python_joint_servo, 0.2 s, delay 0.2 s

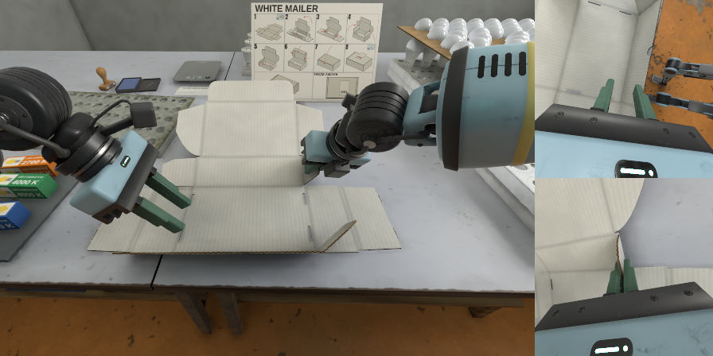R joints 149 22 -122 94 -91 40 65, 639 -45 803, 43 31 -85, 24 -94 -22, 3. L joints 121 62 -74 124 -75 70 -22, 456 167 856, 7 -53 -84, -99 -12 -1, 35. Torso joints 245. Base. Head 6 44. Camera 243 8 1149, 72 8 -69, 10 -99 0
right.servo_j([2.602, 0.377, -2.123, 1.640, -1.583, 0.697, 1.130])
right.gripper.move(0.003)
left.servo_j([2.113, 1.078, -1.292, 2.164, -1.303, 1.220, -0.379])
left.gripper.move(0.035)
torso.move(0.245)
base.move(0.000, 0.000, 0.000)
head.move(0.105, 0.767)

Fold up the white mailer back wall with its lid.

right.servo_j([2.554, 0.467, -2.117, 1.907, -2.330, 0.737, 1.674])
right.gripper.move(0.000)
left.servo_j([2.026, 1.182, -1.235, 1.955, -1.107, 1.184, -0.735])
